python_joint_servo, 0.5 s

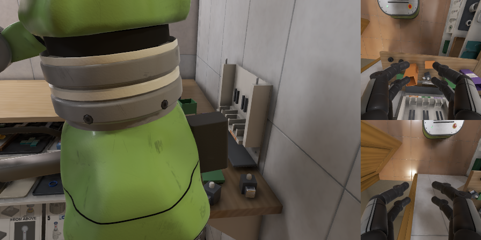R joints 10 -26 86 53 130 137 29, 483 -271 213, 11 1 -99, 0 100 1, 47, tips 18 -32 147, 18 31 147, -18 31 147, -18 -31 147. L joints 9 -11 56 80 76 -165 -23, 486 249 218, 11 1 -99, 1 100 1, 46, tips 18 31 147, 18 -31 147, -18 -31 147, -18 31 147. Torso joints 796. Base. Camera 471 -391 404, 20 90 -40, 98 -20 2
right.servo_j([0.178, -0.457, 1.499, 0.933, 2.262, 2.385, 0.505])
right.gripper.move(0.047)
right.move_thumb(0.018, -0.032, 0.147)
right.move_index(0.018, 0.031, 0.147)
right.move_middle(-0.018, 0.031, 0.147)
right.move_ring(-0.018, -0.031, 0.147)
left.servo_j([0.148, -0.189, 0.969, 1.391, 1.331, -2.879, -0.410])
left.gripper.move(0.046)
left.move_thumb(0.018, 0.031, 0.147)
left.move_index(0.018, -0.031, 0.147)
left.move_middle(-0.018, -0.031, 0.147)
left.move_ring(-0.018, 0.031, 0.147)
torso.move(0.796)
base.move(0.000, 0.000, 0.000)

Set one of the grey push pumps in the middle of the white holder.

right.servo_j([0.179, -0.454, 1.497, 0.930, 2.262, 2.385, 0.503])
right.move_thumb(0.018, -0.031, 0.147)
right.move_ring(-0.018, -0.032, 0.147)
left.servo_j([0.146, -0.189, 0.967, 1.392, 1.329, -2.878, -0.409])
left.gripper.move(0.047)
base.move(0.057, 0.106, -0.026)
